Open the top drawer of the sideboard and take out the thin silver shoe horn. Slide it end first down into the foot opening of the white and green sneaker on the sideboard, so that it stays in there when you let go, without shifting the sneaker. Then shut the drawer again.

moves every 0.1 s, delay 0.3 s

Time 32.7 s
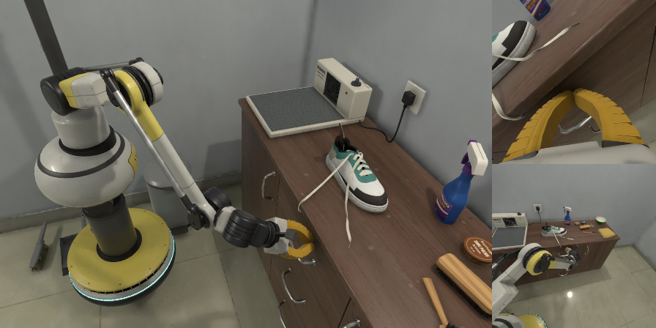C540 R546695390578557526501541409000e433589420

hold
R499496501
R486492496500501500513
R471487491
R460481486500501500540
R461472486501500500540
R465465488500500501540
R469465490500500501540
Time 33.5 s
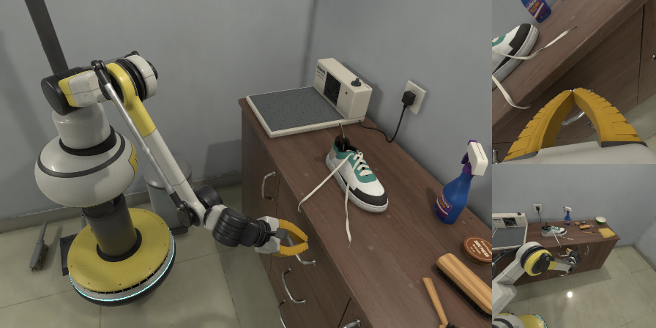C540 R538691387578557525500541409000e430585419

R474469493500500500540
R482478494500500500532
R489485496
R494492498
hold
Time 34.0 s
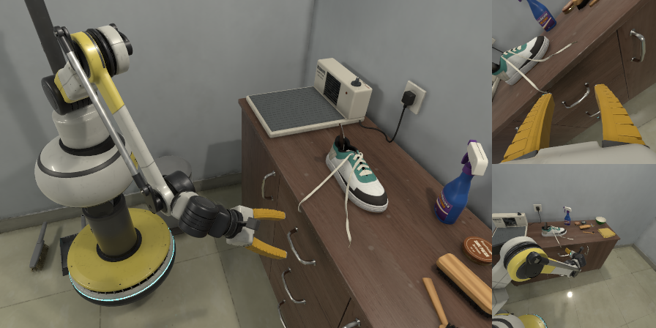C540 R522675382578557525499541409088e419568418

hold
hold
hold
hold
hold
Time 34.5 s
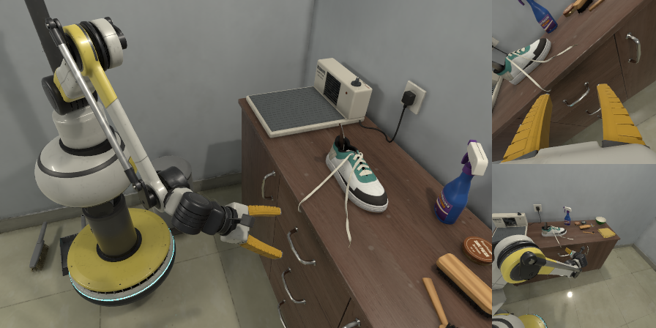C540 R520672381578558525499541409090e416565419

hold
hold
hold
hold
hold
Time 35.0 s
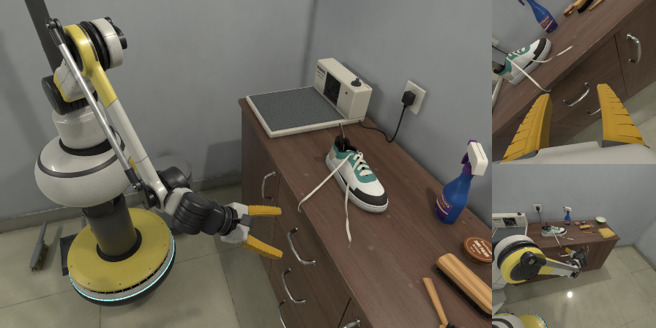C540 R520672381578558525499541409090e416565419

done
